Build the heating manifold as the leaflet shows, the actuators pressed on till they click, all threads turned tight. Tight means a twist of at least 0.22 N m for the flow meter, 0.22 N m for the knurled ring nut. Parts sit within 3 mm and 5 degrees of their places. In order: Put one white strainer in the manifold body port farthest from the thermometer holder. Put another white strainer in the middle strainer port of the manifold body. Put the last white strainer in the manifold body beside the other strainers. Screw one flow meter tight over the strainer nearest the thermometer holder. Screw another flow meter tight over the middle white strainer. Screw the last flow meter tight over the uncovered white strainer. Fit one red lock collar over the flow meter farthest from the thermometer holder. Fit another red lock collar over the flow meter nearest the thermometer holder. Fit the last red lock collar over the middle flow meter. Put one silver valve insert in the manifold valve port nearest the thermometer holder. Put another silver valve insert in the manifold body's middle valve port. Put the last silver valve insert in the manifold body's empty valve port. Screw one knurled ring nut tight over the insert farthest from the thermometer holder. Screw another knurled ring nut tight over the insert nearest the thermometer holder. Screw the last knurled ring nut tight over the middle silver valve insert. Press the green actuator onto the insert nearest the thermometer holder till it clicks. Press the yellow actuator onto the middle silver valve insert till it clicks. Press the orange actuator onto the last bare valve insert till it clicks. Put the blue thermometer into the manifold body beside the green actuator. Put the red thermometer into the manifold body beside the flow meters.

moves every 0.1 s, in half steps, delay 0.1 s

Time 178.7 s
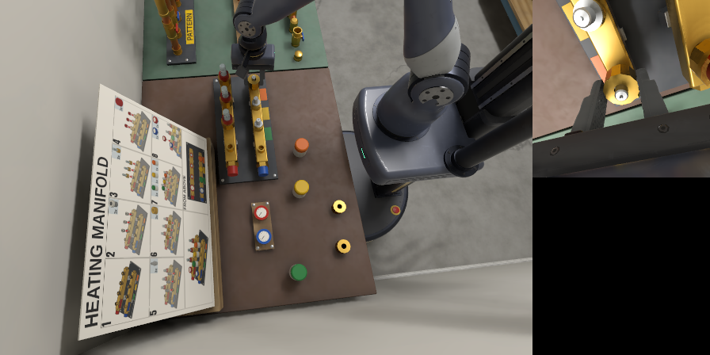C572 R493682384500600500400500499035e546559369

R502498500500508500500
R502498500500546500500
R502498500500586500500
R502498500500606500500
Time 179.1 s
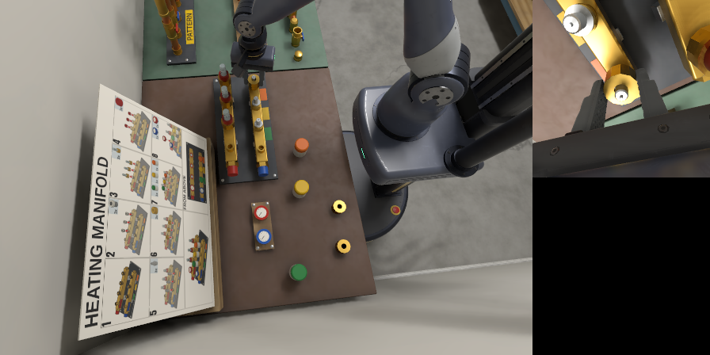C572 R493682384500600500405500531034e546559369

R502498500500608500500
R502498500502610500500
R502498500502610500500
R502498500502610500500
